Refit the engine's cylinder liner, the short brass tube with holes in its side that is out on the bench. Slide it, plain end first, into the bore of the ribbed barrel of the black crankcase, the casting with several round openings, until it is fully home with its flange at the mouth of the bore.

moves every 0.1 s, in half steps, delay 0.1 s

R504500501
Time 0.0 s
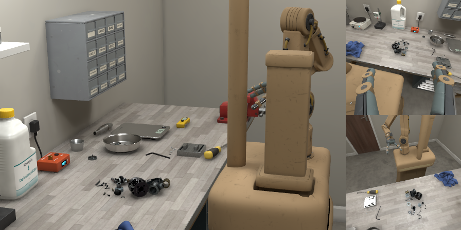C516 R560609678416553510506490599106t500437622i510562623m490562623e583546639

R497504504494502499500t500506500i500494500m500494500
R488510508486504498500t500512500i500489500m500489500
R482514511479504494500t500511500i500489500m500489500
R476518512473506491500t500510499i500490499m500490499
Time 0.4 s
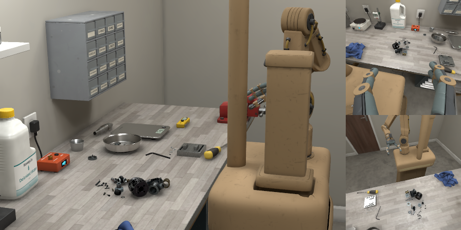C516 R558611679417555508507497600095t500445623i510554624m490554624e583546639

R471522513471510491500t500507499i500490499m500490499
R469524515467514490500t500506500i500489500m500489500
R465526516465514490500t500505500i500488500m500488500
R463528516466516488500t500506500i500488500m500488500
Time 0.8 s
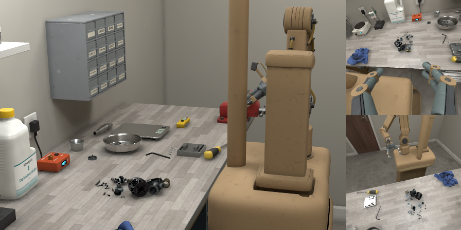C516 R551616681421562500515520597073t500454622i510542623m490542623e585546642

R461530515466518486500t500507500i500488500m500488500
R459530515464520486500t500508500i500488500m500488500
R457532515464520486500t500509500i500489500m500489500
R457532515466522486500t500509500i500495500m500495500
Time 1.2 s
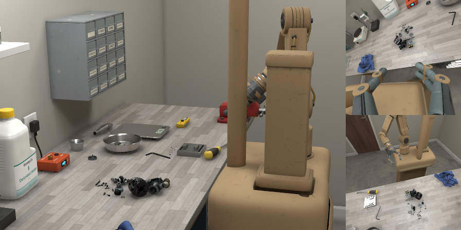C516 R543622684427568493528540587054t500461622i510530623m490530623e584547649

R457532515466524484500t500509500i500495500m500495500
R457534513467524482500t500511500
R457536513467526482500t500503499i500495499m500495499
R457536513469528482500t500510498i500490498m500490498
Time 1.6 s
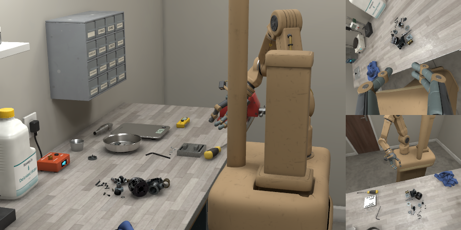C516 R533629686435574485548555568036t500472622i510523623m490523623e579549659

R458538511469528482500t500504500i500501500m500501500
R458540509469530482500t500506499i500498499m500498499
R460540509471530481500t500500501i500505501m500505501
R460540509471530481500i500503501m500503501
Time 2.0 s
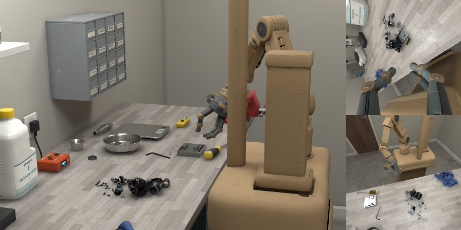C516 R522638688442579480568561541026t500478622i510519622m490519622e571554667

R462542510471532481500t500498501
R462542508473534481500
R462540506475532481500
R464540506477532480500
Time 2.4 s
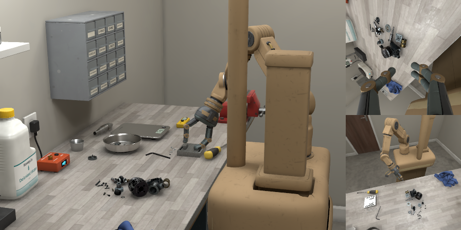C516 R512649690450583474584553507029t500477622i510521623m490521623e563562674

R466540506479532480500
R467538504481532482500
R469534505482530485500
R471532505484528485500
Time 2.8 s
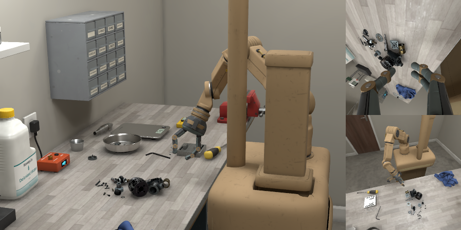C516 R504658691456585472590539479029t500477622i510521623m490521623e555571677

R475528502486524485500
R482524501490520488500
R489516502493514493500
hold
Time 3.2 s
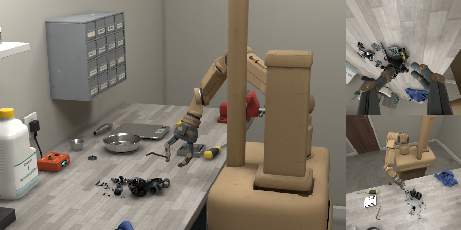C516 R499664691460587470588527461029t500477622i510521623m490521623e549578679

R502500500
R502498500
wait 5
R504498501
hold
hold
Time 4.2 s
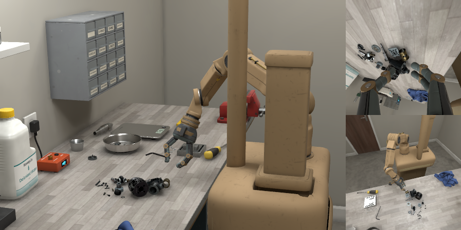C516 R499664691460587470588527460029t500477622i510521623m490521623e549579679

R502502500t500501500i500499500m500499500
R499512496t500502500i500498500m500498500
R494524489t500506499i500495499m500495499
R489538484t500502500i500499500m500499500
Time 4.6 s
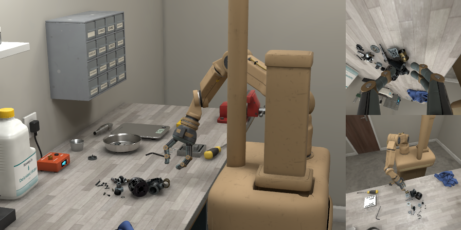C516 R498666690460587470588527460027t500479622i510520623m490520623e548580679

R485546481t500505499i500496499m500496499
R485540483t500499500i500500501m500500501
R488532486i500501500m500501500
R490526490i500501500m500501500
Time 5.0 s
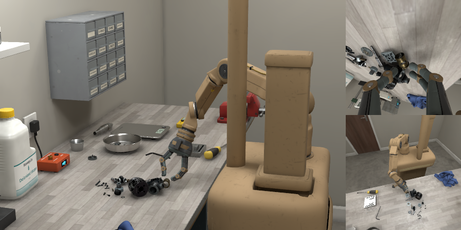C516 R494675687460587470588526460022t500482622i510518623m490518623e545586678

R493522493
hold
R502502500
hold
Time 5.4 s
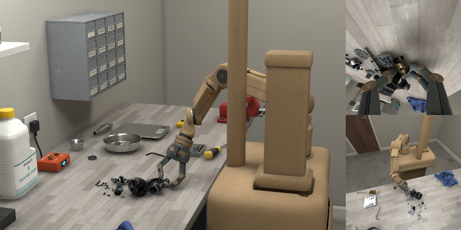C516 R493679685460587470588527460023t500480622i510518623m490518623e543590678

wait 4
R500500500502500500500t500504500i500496500m500496500
R498500500
R500500498t500504500i500496500m500496500
R504500499i500498500m500495500
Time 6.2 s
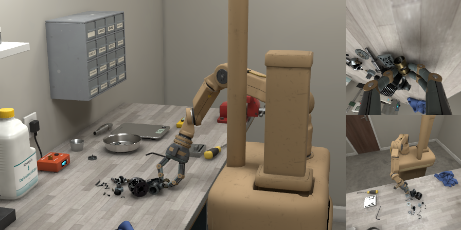C516 R492679685460587471588527460018t500483622i510516623m490516623e542590678

Rt500499500i500501500
Rm500495500
Rm500495500
Rm500495500
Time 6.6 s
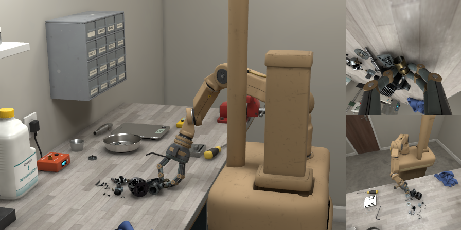C516 R492679685460587471588527460017t500482622i510516623m490511623e542590678

Rm500495500
Rm500495500
Rt500501500m500499500
Rt500506498i500496499m500497498
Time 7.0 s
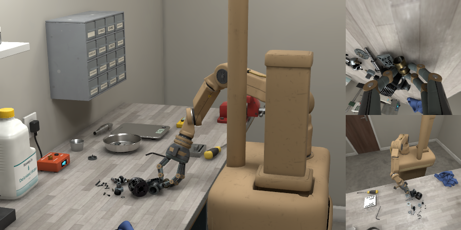C516 R492679685460587471588527460014t500482622i510516623m490505623e542590678

Rt500508497i500494498m500496497
Rm500497498
R504496501t500506498i500493498m500497499
R506484499t500507498i500492498
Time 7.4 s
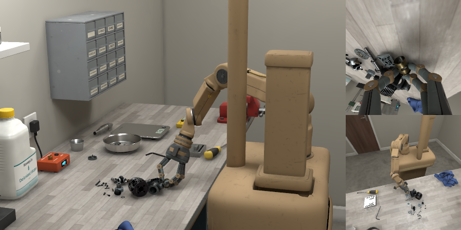C516 R493679685460587471588527460010t500485621i510516623m490503621e542590678

R509470495
R513456486500498500500i500491497m500498499
R511448473500496498500t500507498i500490497m500497499
R497462449500496498500t500508497i500489496m500496498
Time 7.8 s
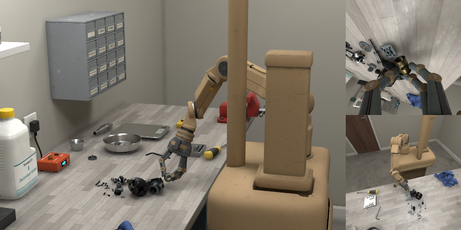C516 R494671683460587471588527461008t500486621i510516623m490501621e544583676

R486482427498496498500t500510496i500487495m500496498
R480494417498494498500t500511496i500486495m500495498
R478502419498494498500t500513495i500485495m500495498
R480516438t500513494i500484494m500495497
